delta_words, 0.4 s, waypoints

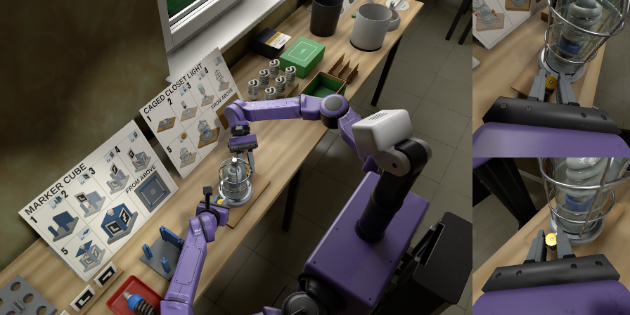R 35 1093 818, 18 55 -82, -98 0 -21, 23. L -56 1093 693, 23 55 80, 96 0 -27, 25. Base. Camera 1153, 0 78 63, 100 1 0

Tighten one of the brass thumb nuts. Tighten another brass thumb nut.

R left 1 up 1 cw 32 close 23 L down 1 cw 32 close 25 B500500500
